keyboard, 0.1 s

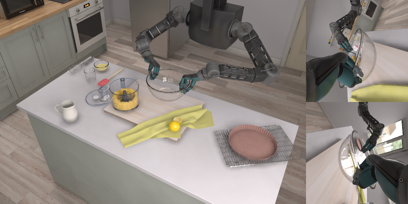R -24 1019 1496, -19 85 -49, 83 -12 -55, 0, tips 15 39 124, 20 54 125, 5 52 125, -12 54 122. L 166 1018 1350, -44 84 -32, 74 13 -66, 0, tips 16 -37 124, 27 -51 126, 6 -50 125, -11 -43 55. Base. Camera 1180, -1 63 77, 100 2 0

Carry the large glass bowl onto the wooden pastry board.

R> f13 L> d1 f13
